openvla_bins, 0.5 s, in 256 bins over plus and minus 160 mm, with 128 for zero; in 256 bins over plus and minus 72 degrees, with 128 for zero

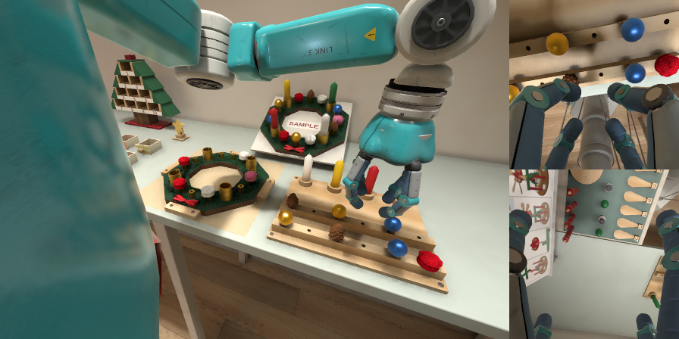R 511 -50 -99, 0 86 51, -55 -43 72, 126, tips 0 -73 123, 72 0 123, 0 72 123, -72 0 123. L 176 43 319, -1 86 51, 98 -10 19, 36, tips 0 25 124, 24 0 123, 0 -24 123, -24 0 123. Base. Head 57 31. Camera 313, 0 -86 -51

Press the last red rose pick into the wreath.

128 128 128 128 128 128 255 128 128 128 128 128 128 128 128 128 128 128 128 191 144 104 128 118 121 73 128 128 128 128 128 128 128 128 128 128 128 128 128 128 128 128 128
